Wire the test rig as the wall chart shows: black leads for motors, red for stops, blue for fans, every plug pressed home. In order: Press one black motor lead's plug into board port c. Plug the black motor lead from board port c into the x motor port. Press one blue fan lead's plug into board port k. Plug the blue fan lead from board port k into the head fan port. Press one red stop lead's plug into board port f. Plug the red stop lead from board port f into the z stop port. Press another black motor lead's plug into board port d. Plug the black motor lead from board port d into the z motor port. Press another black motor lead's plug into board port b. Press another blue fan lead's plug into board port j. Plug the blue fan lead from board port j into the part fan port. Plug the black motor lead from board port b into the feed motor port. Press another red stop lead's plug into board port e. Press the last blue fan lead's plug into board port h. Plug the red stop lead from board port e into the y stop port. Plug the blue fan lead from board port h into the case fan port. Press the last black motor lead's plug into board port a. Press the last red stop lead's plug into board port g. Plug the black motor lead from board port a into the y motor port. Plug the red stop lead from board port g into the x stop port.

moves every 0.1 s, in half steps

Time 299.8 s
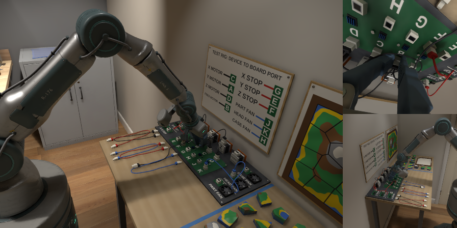C529 R536648449533589531434498575014e455524397

R497512497497500503500
R497498497499500501500
R497494497
R498494496500500500510
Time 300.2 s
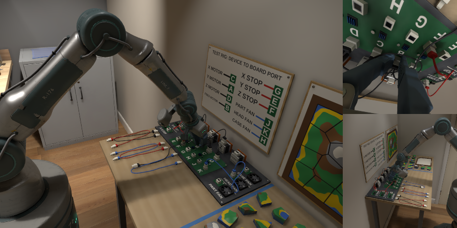C529 R536648449532590531434498575015e455524396

R498494496500500500506
hold
hold
R500494497
R499492499
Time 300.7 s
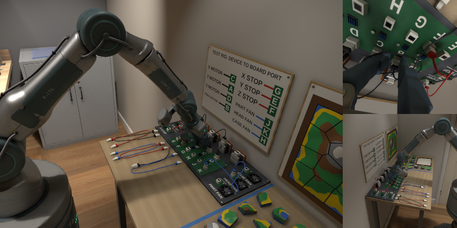C529 R536647449532590531434498575025e454524396

R496486499
R493472496503500497500
R490460493504504496500
R490446490511520494500
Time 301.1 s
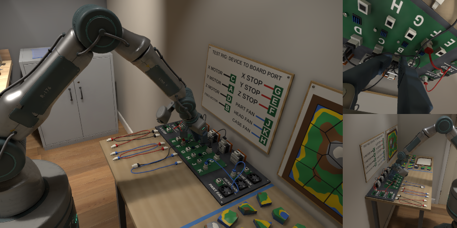C529 R535643449534589532435498576021e452520395

R490440488518538495500
R490440487527552496500
R491444488532558497508
R493450488535560497500
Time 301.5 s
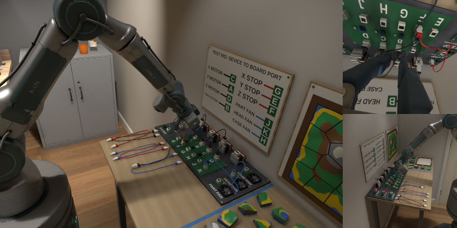C529 R534633447545583533458487590021e443513392

R493456489538560499500
R493462488540558500500
R494466489544554499500
R494472487547552499500
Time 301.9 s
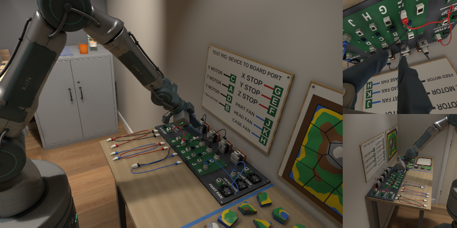C529 R532624445561573531502459591029e436508390

R491476487550552500500
R489482485551552503500
R489484485553548503500
R489488482553546501500
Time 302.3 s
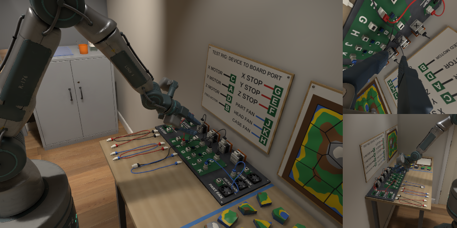C529 R531620442572562532532431565029e433506389

R489494480554546502500
R486498478556544505500
R484500478558540505500
R482504477558538504500
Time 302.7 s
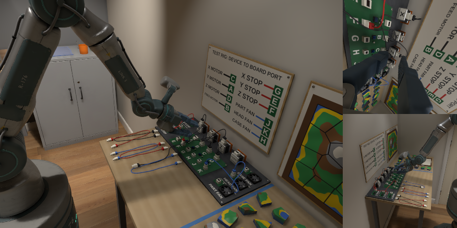C529 R528619438580552531548415520029e433506390

R480508475560538506500
R479512473560538507500
R477516471562536507500
R473522469562534507500
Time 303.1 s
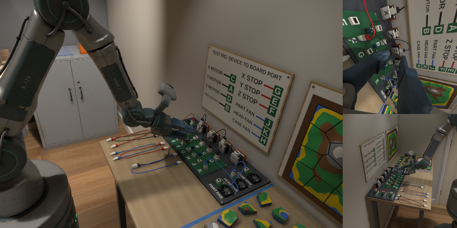C529 R524622433585543529551419470029e435508392

R472528466562532509500
R470534466561530512500
R469540465563530513500
R469546465561528512500
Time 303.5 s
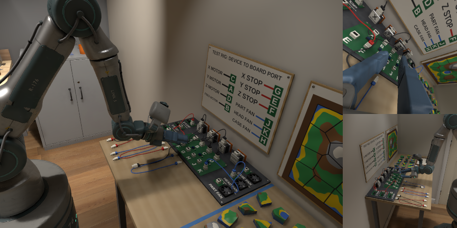C529 R518629427588537528545447429029e441513396

R470548468555524513500
R474550472545520513500
R478546478535516510500
R485542485519510508500
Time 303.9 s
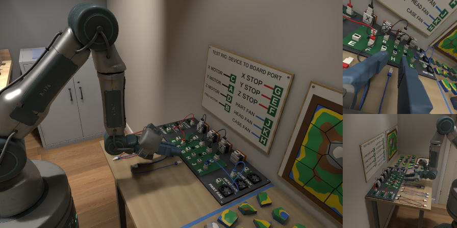C529 R513640421589536527536478409029e450522401

R492536490505504507500
R497522495
R500510498
R500504498
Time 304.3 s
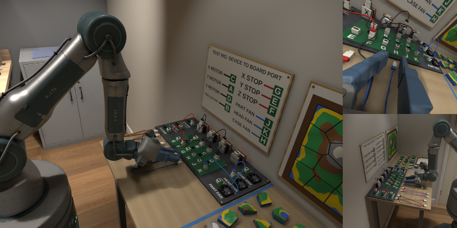C529 R512645421589538526535481408029e453526403

hold
hold
hold
hold
R500500498500500498487
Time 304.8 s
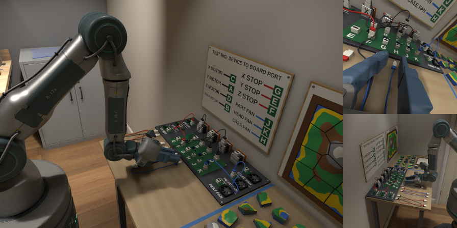C529 R512646420589538526535481408029e454526403

R500504498501498496500
R502508498501496494500
R502508498
R504508499
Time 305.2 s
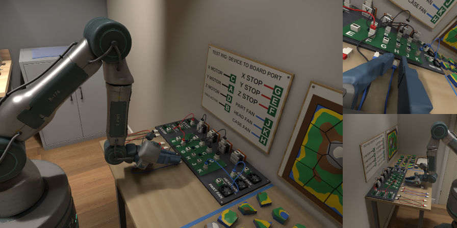C529 R513648420589536528536480409016e457530403

R504504501
R504504501
R504506501
R504506499
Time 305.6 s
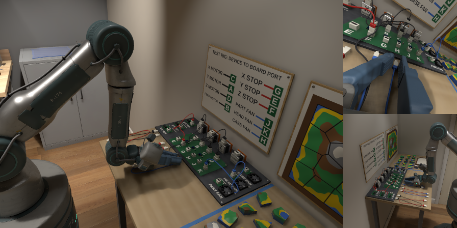C529 R514649421589535528536480409016e458532404

R504504499
R499498498
hold
hold
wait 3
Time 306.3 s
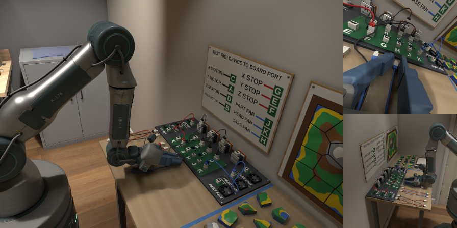C529 R515649421589535528536480409016e459532404

R499498498500500500484
hold
hold
hold
hold
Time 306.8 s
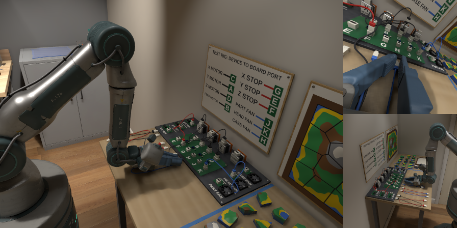C529 R515650421589535528536480409009e459532404

hold
R502488500500500498500
R510474500501500494500
R528454496500502490500
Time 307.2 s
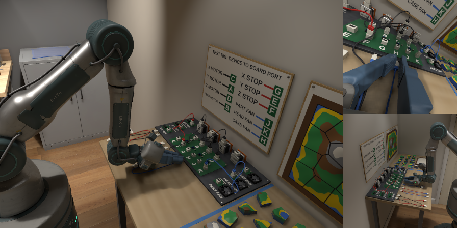C529 R516647421590533528536480409009e458531403

R542438487495502486500
R541420462480502487500
R532412435464504488500
R519412414453504492500
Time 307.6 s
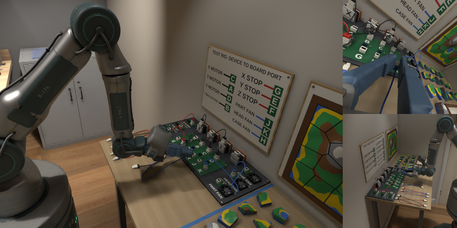C529 R524631412593530521532461414009e452520394

R511422407450504496500
R509432410448502497500
R510440418448500500500
R510450429446496503500
